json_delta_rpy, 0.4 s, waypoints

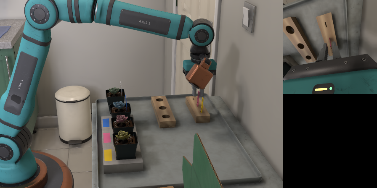R 790 -208 86, 0 0 -100, 100 -5 0, 16. Camera 395 -1440 651, 14 90 -41, 99 -15 -1

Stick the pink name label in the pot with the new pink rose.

{"arm": {"position": {"x": 0.1, "y": 0.3, "z": 0.5}, "grip": 0.00}}
